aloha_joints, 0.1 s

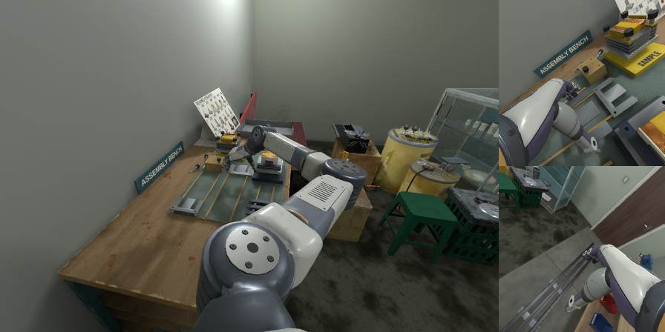R joints 96 15 -73 84 -121 94 -117, 624 1 275, 0 0 -100, 100 0 0, 96, tips 15 -12 123, 21 106 124, 4 106 125, -13 107 122, -28 104 102. L joints 78 39 95 77 -100 -54 45, 113 845 85, 3 18 -98, 88 -46 -6, 96, tips 17 22 118, 21 -108 123, 4 -96 124, -13 -93 123, -28 -110 99. Torso joints 672. Base. Head 83 31. Camera 61 90 556, 10 85 -52, 99 -12 0
[1.361, 0.675, 1.653, 1.349, -1.744, -0.937, 0.792, 1.00, 0.017, 0.022, 0.118, 0.021, -0.108, 0.123, 0.004, -0.096, 0.124, -0.013, -0.093, 0.123, -0.028, -0.110, 0.099, 1.676, 0.253, -1.268, 1.459, -2.107, 1.647, -2.038, 1.00, 0.015, -0.012, 0.123, 0.021, 0.106, 0.124, 0.004, 0.106, 0.125, -0.013, 0.107, 0.122, -0.028, 0.104, 0.102, 0.672, 0.000, 0.000, 0.000, 1.450, 0.549]

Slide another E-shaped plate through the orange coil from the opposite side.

[1.389, 0.614, 1.574, 1.339, -1.789, -1.016, 0.861, 0.98, 0.015, 0.018, 0.120, 0.021, -0.111, 0.121, 0.004, -0.091, 0.124, -0.012, -0.089, 0.123, -0.028, -0.110, 0.099, 1.674, 0.254, -1.269, 1.460, -2.108, 1.645, -2.038, 1.00, 0.015, -0.012, 0.123, 0.021, 0.106, 0.124, 0.004, 0.106, 0.125, -0.013, 0.107, 0.122, -0.028, 0.104, 0.102, 0.673, 0.000, 0.000, 0.000, 1.449, 0.549]
